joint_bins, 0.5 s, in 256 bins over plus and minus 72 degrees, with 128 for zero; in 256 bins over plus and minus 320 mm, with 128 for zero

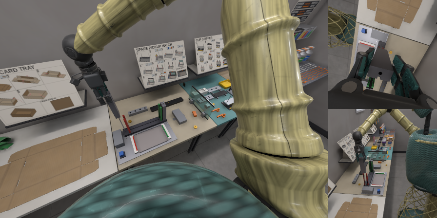R joints 135 2 59 101 135 62 -29, 595 203 384, 0 0 -100, 97 24 0, 49. Torso joints 775. Base. Head -11 48. Camera 128 -15 761, 65 -13 -75, -19 -98 0

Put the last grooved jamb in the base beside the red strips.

127 128 127 129 127 126 129 86 128 128 128 128 128 128
